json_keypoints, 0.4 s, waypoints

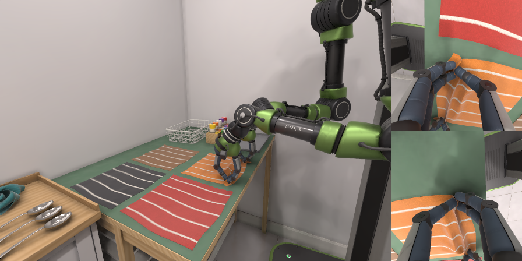R 369 -43 797, 0 0 -100, -98 19 0, 0, tips 0 -8 142, 12 5 144, -12 5 145. L 389 154 799, 0 0 -100, 100 5 0, 0, tips 0 5 145, 12 -10 146, -12 -8 147. Base. Camera 209 728 1127, 45 -86 -25, -89 -45 -4
{"right": {"points": [369.2, -43.6, 916.7, 378.9, -45.1, 796.7, 359.3, -41.3, 796.7], "thumb": [0.0, -7.6, 142.3], "index": [11.5, 5.1, 144.3], "middle": [-11.5, 5.5, 144.8]}, "left": {"points": [388.7, 153.7, 918.9, 398.5, 154.3, 798.9, 378.5, 153.3, 798.9], "thumb": [0.0, 4.6, 144.8], "index": [11.5, -10.0, 146.0], "middle": [-11.5, -7.8, 146.6]}, "base": [0.0, 0.0, 0.000]}

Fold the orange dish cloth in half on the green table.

{"right": {"points": [373.4, -44.0, 940.4, 383.2, -45.6, 820.4, 363.5, -41.8, 820.4], "thumb": [0.0, 1.4, 138.2], "index": [11.5, -0.9, 141.8], "middle": [-11.5, -3.4, 140.8]}, "left": {"points": [393.1, 153.6, 941.5, 403.0, 154.2, 821.5, 383.0, 153.2, 821.5], "thumb": [0.0, -16.8, 132.0], "index": [11.5, 7.2, 138.4], "middle": [-11.5, 11.3, 137.7]}, "base": [0.0, 0.2, 0.000]}
